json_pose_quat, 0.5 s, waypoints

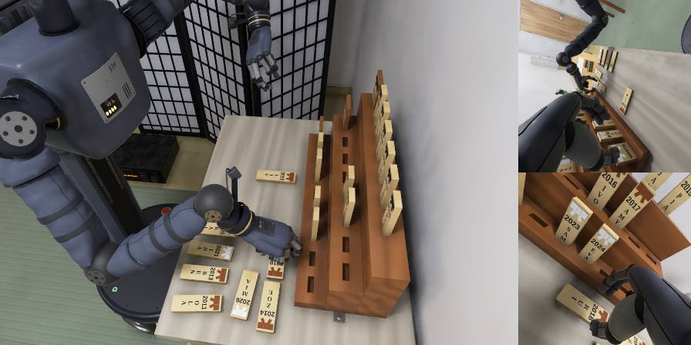R 570 -123 854, 6 -2 -100, 96 26 6, 44, tips 15 17 124, 23 76 126, 7 76 126, -10 40 66, -21 39 60. L 407 303 997, 54 -6 -84, 10 99 0, 44, tips 15 -17 124, 24 -76 125, 7 -76 125, -9 -40 66, -21 -39 59. Base. Camera 708 -489 1585, -27 60 -76, 93 36 -5
{"right": {"position": [0.570, -0.123, 0.854], "rotation": [0.029, 0.610, 0.792, 0.012], "gripper": 0.044, "thumb": [0.015, 0.017, 0.124], "index": [0.023, 0.076, 0.126], "middle": [0.007, 0.076, 0.126], "ring": [-0.010, 0.040, 0.066], "little": [-0.021, 0.039, 0.060]}, "left": {"position": [0.407, 0.303, 0.997], "rotation": [0.280, 0.048, 0.959, -0.015], "gripper": 0.044, "thumb": [0.015, -0.017, 0.124], "index": [0.024, -0.076, 0.125], "middle": [0.007, -0.076, 0.125], "ring": [-0.009, -0.040, 0.066], "little": [-0.021, -0.039, 0.059]}, "base": [0.000, 0.000, 0.000]}

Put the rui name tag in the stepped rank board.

{"right": {"position": [0.570, -0.121, 0.827], "rotation": [0.003, 0.629, 0.778, 0.009], "gripper": 0.045, "thumb": [0.015, 0.016, 0.124], "index": [0.023, 0.075, 0.126], "little": [-0.021, 0.039, 0.059]}, "left": {"ring": [-0.009, -0.040, 0.065]}}
